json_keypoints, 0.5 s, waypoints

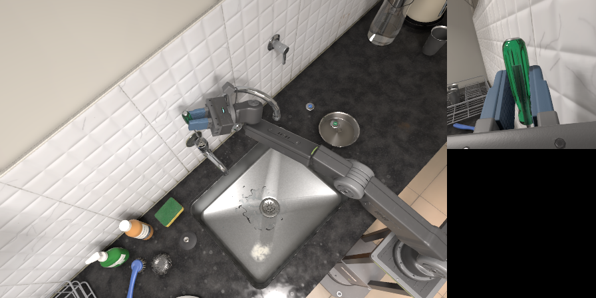R 686 237 1250, 41 86 32, 90 -43 2, 18. Camera 290 356 1914, 37 -17 -91, -67 -73 -14
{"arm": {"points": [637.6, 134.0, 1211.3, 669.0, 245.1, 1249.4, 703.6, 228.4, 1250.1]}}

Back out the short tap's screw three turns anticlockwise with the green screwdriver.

{"arm": {"points": [585.6, 180.3, 1213.2, 678.0, 247.1, 1252.0, 688.2, 229.8, 1252.5]}}
